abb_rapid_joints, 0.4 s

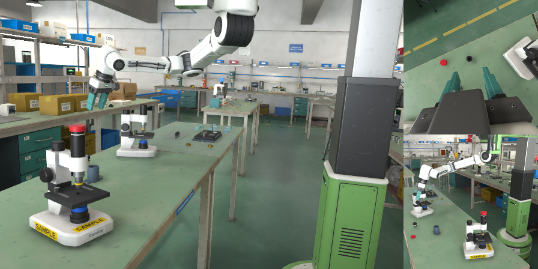R joints 56 72 -95 107 52 -81 66, 917 -94 264, 36 -8 -93, -22 -98 0, 51. Torso joints 572. Base. Camera 137 1107 422, 25 -95 -19, -96 -26 5
MoveAbsJ [56.4,72.5,-95.0,107.3,51.9,-81.4,65.8], vmax, fine, tool0;
g_MoveTo 51.3;
Set_torso [572.1];
Set_base [0.0,0.0,0.0];

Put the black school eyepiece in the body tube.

MoveAbsJ [52.8,65.4,-101.7,94.9,44.2,-71.0,64.3], vmax, fine, tool0;
Set_base [0.0,0.1,0.0];
